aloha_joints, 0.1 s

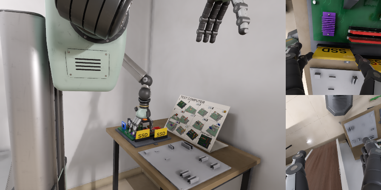R joints 157 32 -115 119 -75 54 82, 385 -143 574, 0 0 -100, 0 100 0, 126, tips 0 -75 145, 23 74 147, 0 74 147, -23 74 147. L joints 71 82 -113 115 -53 -19 -42, 316 432 76, 0 1 -100, 94 34 0, 95, tips 0 59 145, 23 -78 145, 0 -53 147, -23 -78 145. Torso joints 904. Base. Camera 91 -561 482, 21 96 -18, 98 -20 5
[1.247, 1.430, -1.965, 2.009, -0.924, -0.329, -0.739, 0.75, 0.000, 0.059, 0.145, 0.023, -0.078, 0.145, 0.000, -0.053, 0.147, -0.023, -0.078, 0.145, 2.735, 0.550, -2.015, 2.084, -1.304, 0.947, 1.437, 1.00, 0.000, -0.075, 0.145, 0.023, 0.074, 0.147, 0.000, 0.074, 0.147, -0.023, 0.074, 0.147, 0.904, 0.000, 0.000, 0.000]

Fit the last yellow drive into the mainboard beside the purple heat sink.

[1.256, 1.445, -1.957, 2.024, -0.941, -0.328, -0.737, 0.65, 0.000, 0.060, 0.145, 0.023, -0.078, 0.145, 0.000, -0.054, 0.147, -0.023, -0.079, 0.145, 2.735, 0.551, -2.014, 2.085, -1.304, 0.947, 1.438, 1.00, 0.000, -0.075, 0.145, 0.023, 0.074, 0.147, 0.000, 0.074, 0.147, -0.023, 0.074, 0.147, 0.904, 0.000, 0.000, 0.000]
